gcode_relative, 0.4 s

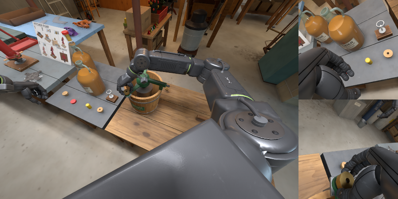R 469 -68 269, 0 0 -100, 25 97 0, 24, tips 12 21 104, 21 57 105, 5 57 105, -8 33 50, -18 33 46. L 561 299 313, -22 8 -97, -88 42 23, 23, tips 13 -21 105, 18 -56 106, 4 -57 106, -11 -57 103, -23 -59 92. Base. Camera 118 -31 691, 50 -25 -83, -44 -90 0

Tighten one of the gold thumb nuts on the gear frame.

T1 G91 G1 X0.0 Y0.0 Z0.0 A0.0 B0.1 C-3.7 S8.7
T1 M100 (thumb) 0.9 0.2 0.4
T1 M100 (ring) -0.9 0.9 -1.7
T1 M100 (little) -0.5 1.0 -0.9
